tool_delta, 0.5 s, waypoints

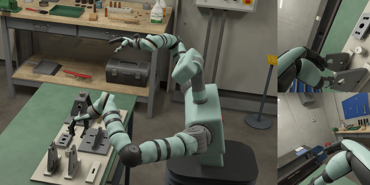R -82 838 1925, -88 41 -24, -31 -11 94, 81, tips 13 -10 103, 18 89 104, 3 90 105. L -207 1064 1464, -16 92 -35, 97 9 -21, 25, tips 12 -20 104, 18 -57 105, 3 -58 105. Base. Camera 1241, 3 49 87, 100 -6 0

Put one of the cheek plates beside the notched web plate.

R500500500 L466494527501485501501t500500500i500500500m500500500 B500500500
